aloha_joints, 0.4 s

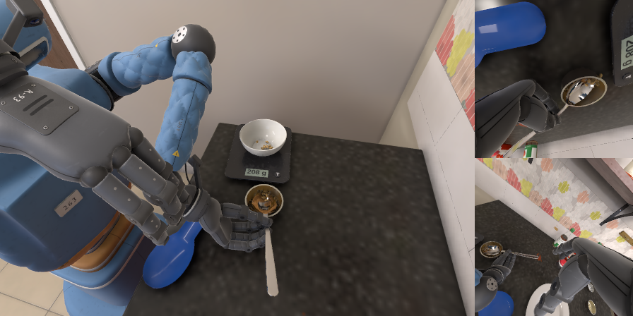R joints 152 30 -86 94 98 -97 65, 541 -114 327, 0 0 -100, 100 0 0, 96, tips 17 -13 122, 29 106 124, 6 107 125, -18 107 121. L joints 132 5 -117 102 59 -75 -50, 655 31 59, 95 29 -8, 1 24 97, 0, tips 16 -40 123, 24 -52 124, 6 -53 124, -13 -53 120. Torso joints 147. Camera 720 -222 549, -28 62 -74, 94 34 -6
[2.300, 0.083, -2.042, 1.789, 1.038, -1.303, -0.864, 0.00, 0.016, -0.040, 0.123, 0.024, -0.052, 0.124, 0.006, -0.053, 0.124, -0.013, -0.053, 0.120, 2.659, 0.516, -1.508, 1.632, 1.707, -1.698, 1.127, 1.00, 0.017, -0.013, 0.122, 0.029, 0.106, 0.124, 0.006, 0.107, 0.125, -0.018, 0.107, 0.121, 0.147]

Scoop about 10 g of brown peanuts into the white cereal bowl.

[2.296, -0.025, -2.050, 1.656, 1.148, -1.367, -1.029, 0.00, 0.021, -0.069, 0.109, 0.022, -0.034, 0.115, 0.006, -0.046, 0.121, -0.013, -0.050, 0.119, 2.659, 0.517, -1.507, 1.632, 1.707, -1.698, 1.127, 1.00, 0.017, -0.013, 0.122, 0.029, 0.106, 0.124, 0.006, 0.107, 0.125, -0.018, 0.107, 0.121, 0.147]
